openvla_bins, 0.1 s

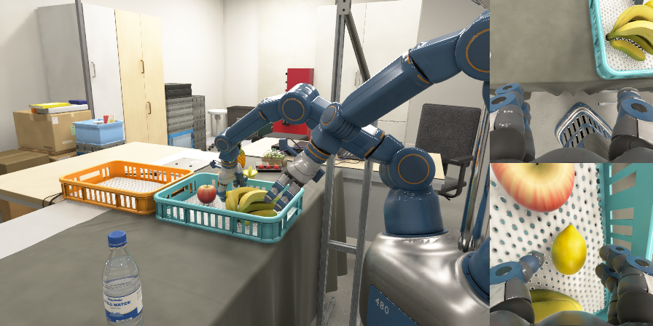R -50 102 1314, 4 83 56, 60 -47 65, 70, tips 0 -47 116, 15 45 118, -15 45 118. L 103 69 872, -51 73 45, 44 -24 87, 115, tips 0 72 115, 15 -71 117, -15 -71 118. Camera 516, 0 -96 -26

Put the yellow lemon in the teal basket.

128 112 122 128 128 128 152 128 128 128 128 128 128 128 128 128 128 128 128 128 128 128 255 128 128 128 128 128 128 128 128 128
